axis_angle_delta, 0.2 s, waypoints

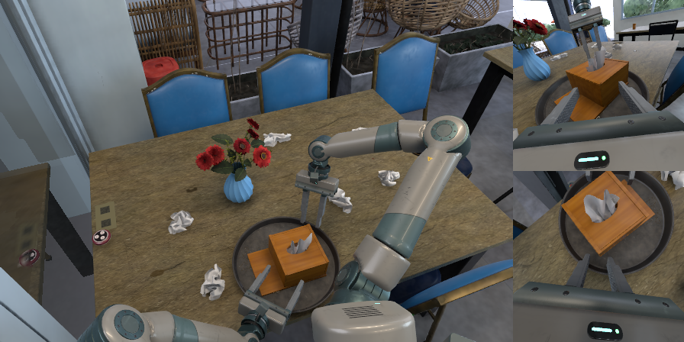R 274 -488 82, -9 38 -92, 99 -4 -11, 42. L 280 -265 71, -4 -96 -28, -100 5 0, 97. Camera 128 227 1055, 30 -63 -72, -90 -43 -1

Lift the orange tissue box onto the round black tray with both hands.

right position: -0.2 -2.2 5.4; rotation: 0.67 0.74 -0.04 0.1; gripper: 8.2
left position: -0.1 1.2 5.1; rotation: 0.92 0.19 -0.34 0.1; gripper: 10.0
